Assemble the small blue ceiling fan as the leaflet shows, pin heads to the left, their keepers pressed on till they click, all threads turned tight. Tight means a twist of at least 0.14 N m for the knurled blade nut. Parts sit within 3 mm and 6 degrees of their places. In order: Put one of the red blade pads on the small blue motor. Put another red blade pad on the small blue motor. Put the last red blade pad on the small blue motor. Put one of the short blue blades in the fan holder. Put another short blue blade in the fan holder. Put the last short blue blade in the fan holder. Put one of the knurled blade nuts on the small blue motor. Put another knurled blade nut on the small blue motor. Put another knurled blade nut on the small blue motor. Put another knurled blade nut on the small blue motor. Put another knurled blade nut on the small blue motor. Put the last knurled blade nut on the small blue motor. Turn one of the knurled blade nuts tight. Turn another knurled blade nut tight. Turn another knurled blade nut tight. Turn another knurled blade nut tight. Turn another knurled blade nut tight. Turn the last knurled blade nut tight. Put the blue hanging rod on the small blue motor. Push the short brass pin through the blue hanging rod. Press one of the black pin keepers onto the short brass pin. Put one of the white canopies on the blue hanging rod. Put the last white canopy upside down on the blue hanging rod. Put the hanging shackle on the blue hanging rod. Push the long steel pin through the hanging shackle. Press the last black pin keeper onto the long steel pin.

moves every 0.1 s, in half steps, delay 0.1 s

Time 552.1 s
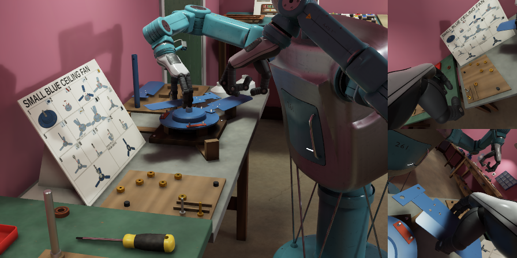C520 R489612608505600492553491416072t515503624i521590626m504590625e499568696 L526582520500600500600500508011t518472606i517434608m506457574e590568471

R524520481501448498500
R524518481500448500500
R525518482500448500500e477504448
R525520482500448500500e478500442
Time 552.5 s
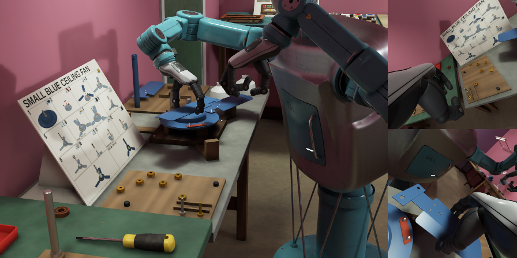C520 R495616604508599494581490442072t515503624i521590626m504590625e493570684 L526582520500600500600500508011t518472606i517434608m506457574e590568471

R525518482500448500500
R524518481500448500500
R524520481502450501500
R525518482501450502500
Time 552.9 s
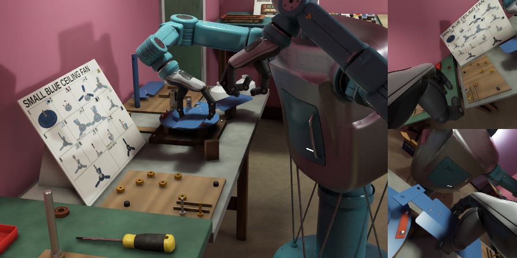C520 R500620600510599498597490477072t515503624i521590626m504590625e489572671 L526582520500600500600500508011t518472606i517434608m506457574e590568471

R525518482500448500500e490506435
R525518484500448500500e494504436
R523520483500450500500e496506437
R521522483500454500500e498510444
